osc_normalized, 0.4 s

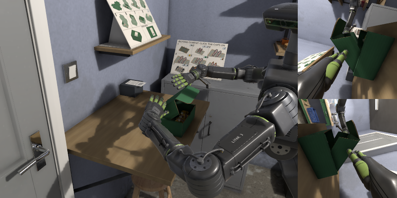R 539 -164 1025, 60 50 -63, -22 86 47, 30, tips 56 104 75, 27 143 97, 4 153 102, -18 145 98, -40 123 85. L 528 154 1012, 62 -43 -65, 13 88 -45, 30, tips 57 -104 74, 28 -143 98, 4 -154 102, -18 -145 98, -40 -123 85. Base. Camera 96 968 1515, 43 -80 -41, -88 -48 1

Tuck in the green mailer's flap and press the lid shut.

[-0.120, -0.085, 0.216, 0.020, 0.250, -0.203, 0.39, -0.010, -0.001, -0.001, 0.000, 0.000, 0.000, 0.000, 0.000, 0.000, 0.000, 0.000, 0.000, 0.000, 0.000, 0.000, 0.012, 0.059, 0.053, 0.143, 0.387, 0.048, 0.37, -0.003, 0.003, -0.001, -0.011, -0.012, -0.011, 0.000, 0.000, 0.000, 0.000, 0.000, 0.000, 0.000, 0.000, 0.000, 0.000, 0.000, 0.000]
